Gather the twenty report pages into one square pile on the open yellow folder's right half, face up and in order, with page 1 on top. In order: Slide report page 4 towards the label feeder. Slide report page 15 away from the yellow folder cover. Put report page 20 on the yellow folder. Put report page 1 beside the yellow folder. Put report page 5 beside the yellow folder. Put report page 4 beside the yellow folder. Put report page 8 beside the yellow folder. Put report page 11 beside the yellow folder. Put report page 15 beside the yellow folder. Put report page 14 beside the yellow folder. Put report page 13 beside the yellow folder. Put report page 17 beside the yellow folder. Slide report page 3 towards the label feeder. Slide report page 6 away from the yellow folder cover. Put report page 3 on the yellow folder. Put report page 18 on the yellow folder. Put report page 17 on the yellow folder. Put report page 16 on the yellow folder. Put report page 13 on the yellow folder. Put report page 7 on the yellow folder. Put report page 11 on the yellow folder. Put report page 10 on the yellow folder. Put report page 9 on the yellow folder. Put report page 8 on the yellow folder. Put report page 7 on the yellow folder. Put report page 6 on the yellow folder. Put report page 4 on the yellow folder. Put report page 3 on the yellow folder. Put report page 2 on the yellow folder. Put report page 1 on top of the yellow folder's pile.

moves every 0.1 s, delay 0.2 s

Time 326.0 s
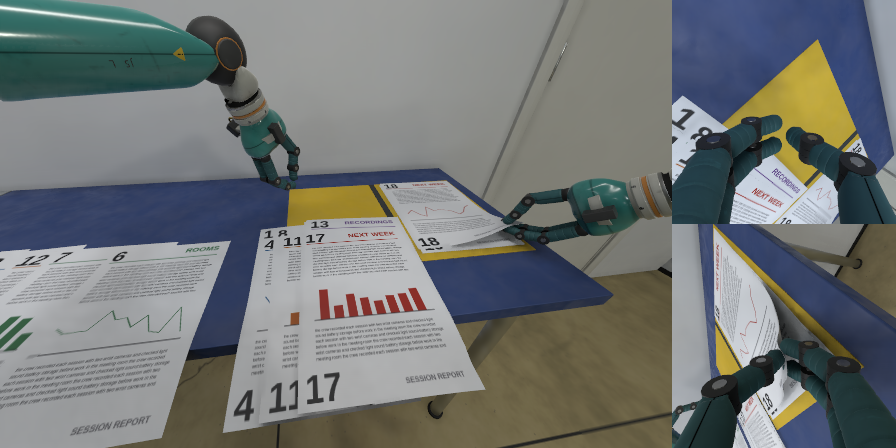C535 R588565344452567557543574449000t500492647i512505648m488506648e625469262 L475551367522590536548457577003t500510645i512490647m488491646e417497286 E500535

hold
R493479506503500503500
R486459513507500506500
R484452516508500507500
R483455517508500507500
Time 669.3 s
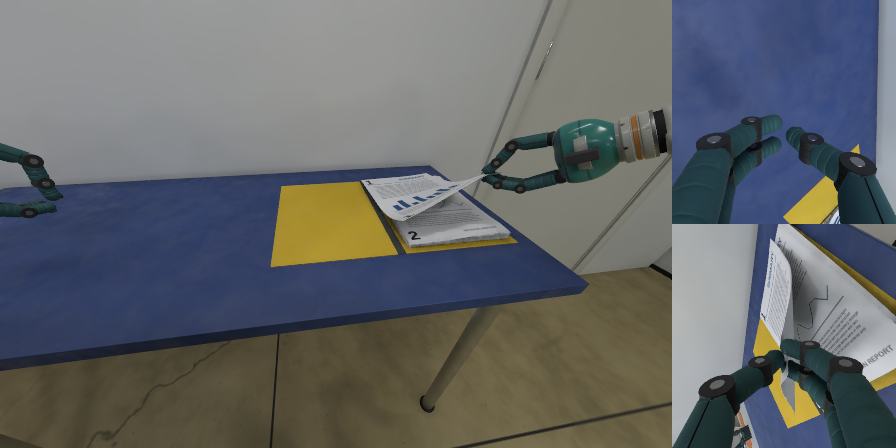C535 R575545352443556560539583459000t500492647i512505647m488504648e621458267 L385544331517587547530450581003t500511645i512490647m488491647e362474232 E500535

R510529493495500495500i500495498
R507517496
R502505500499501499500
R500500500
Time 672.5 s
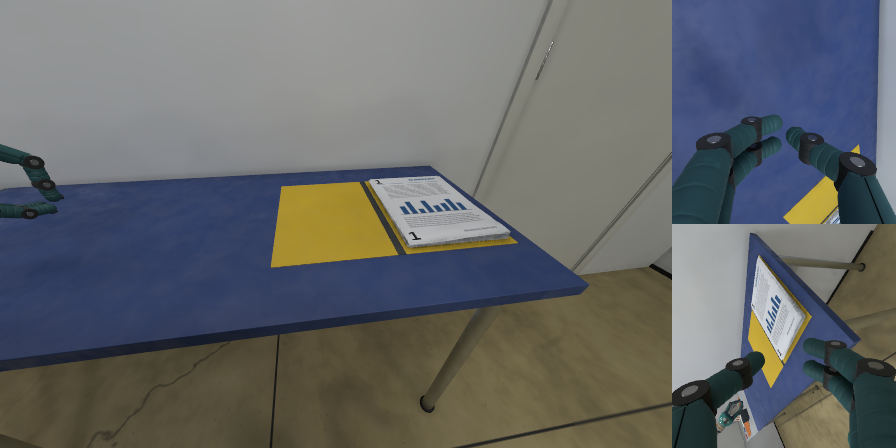C535 R614531313443555562537584460035t500473645i512525647m488525647e638447223 L385544331517587547530450581003t500511645i512490647m488491647e362475232 E500535

hold
hold
hold
hold
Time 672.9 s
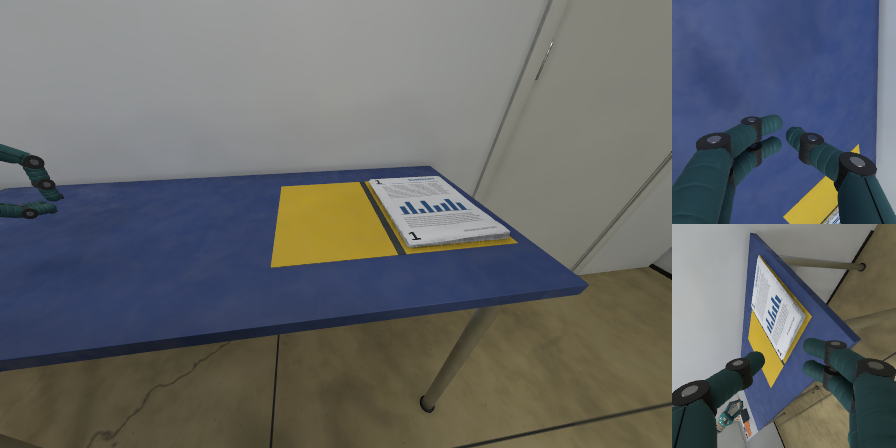C535 R615531313443554562537584460035t500473645i512525647m488525647e638447223 L385544331517587547530450581003t500511645i512490647m488491647e362475232 E500535

hold
hold
hold
hold
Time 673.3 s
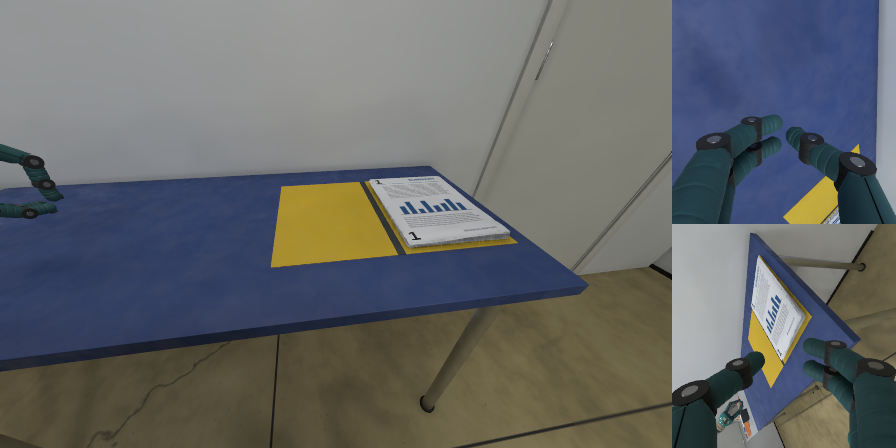C535 R615531313443554562537584460035t500473645i512525647m488525647e638447223 L385544331517587547530450581003t500511645i512490647m488491647e362475232 E500535

done
